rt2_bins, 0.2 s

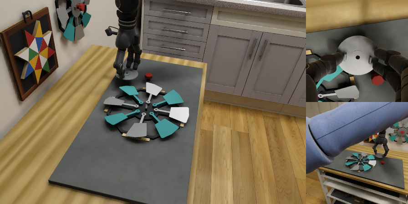R 527 -814 76, 0 -1 -100, -72 -69 1, 60, tips 0 -39 177, 15 42 178, -15 44 178. Base. Camera 804 35 609, -34 -72 -61, -92 38 7

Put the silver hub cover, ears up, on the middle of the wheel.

0 128 135 135 128 128 130 180 128 128 128 128 128 128 128 128 128 128 128 128
